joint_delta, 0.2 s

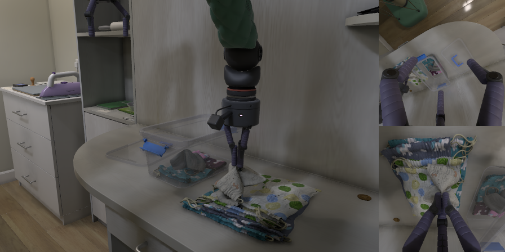R joints -1 71 13 50 -27 49 -17, 675 -111 98, 0 0 -100, -59 81 0, 4. L joints 4 28 6 89 -24 58 9, 567 262 380, 0 0 -100, 0 100 0, 102. Torso joints 343. Camera 115 -505 360, 69 68 -25, 70 -71 0

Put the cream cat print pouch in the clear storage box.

R500501500499500500500497
